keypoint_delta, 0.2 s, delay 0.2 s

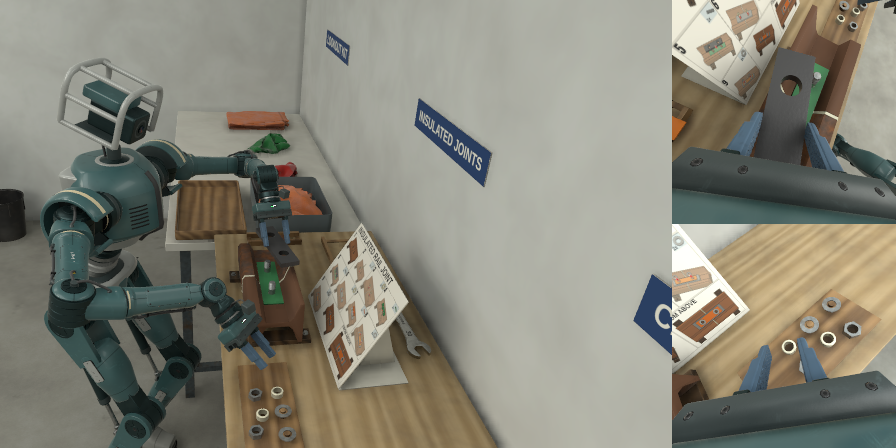R -89 906 1059, 68 69 -24, -34 0 -94, 36. L -108 829 1505, 24 82 -52, -90 -1 -43, 58. Base. Camera 1018, 4 45 89, 100 -9 0

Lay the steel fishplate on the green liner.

R499499500500501500500501500 L502509438480500509466499472 B500500500
